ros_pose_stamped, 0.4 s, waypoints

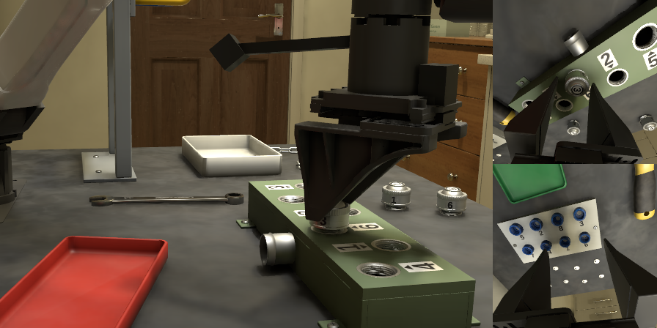R 397 -296 117, 0 1 -100, -4 100 1, 75. L 376 26 65, 0 0 -100, 68 73 0, 45. Camera 216 -499 206, 17 96 -20, 99 -17 2
right_pose: {position: {x: 0.3967, y: -0.2958, z: 0.1171}, orientation: {x: 0.019, y: -1.000, z: -0.005, w: 0.002}}
right_gripper: {position: 0.0750}
left_pose: {position: {x: 0.3758, y: 0.0258, z: 0.0648}, orientation: {x: 0.365, y: 0.931, z: 0.000, w: 0.002}}
left_gripper: {position: 0.0447}

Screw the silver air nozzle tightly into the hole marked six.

right_pose: {position: {x: 0.3968, y: -0.2956, z: 0.1171}, orientation: {x: 0.019, y: -1.000, z: -0.005, w: 0.002}}
left_pose: {position: {x: 0.3755, y: 0.0253, z: 0.0542}, orientation: {x: -0.042, y: 0.999, z: 0.007, w: -0.007}}
